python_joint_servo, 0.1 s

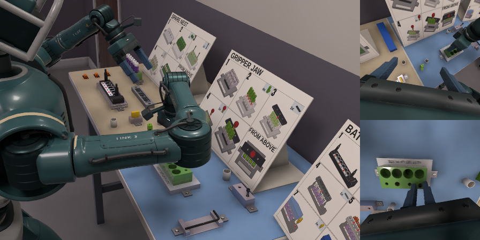R joints 92 16 -90 92 -88 91 -118, 444 -10 64, 0 0 -100, -25 97 0, 17. L joints 66 68 -35 124 -87 85 13, 430 232 219, 47 -40 -79, -65 -76 0, 110. Torso joints 363. Base. Camera 39 -939 692, 36 81 -46, 92 -40 3
right.servo_j([1.609, 0.286, -1.567, 1.614, -1.532, 1.580, -2.068])
right.gripper.move(0.017)
left.servo_j([1.157, 1.185, -0.606, 2.168, -1.521, 1.485, 0.221])
left.gripper.move(0.110)
torso.move(0.363)
base.move(0.000, 0.000, 0.000)

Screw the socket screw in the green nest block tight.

right.servo_j([1.602, 0.285, -1.558, 1.612, -1.537, 1.588, -2.557])
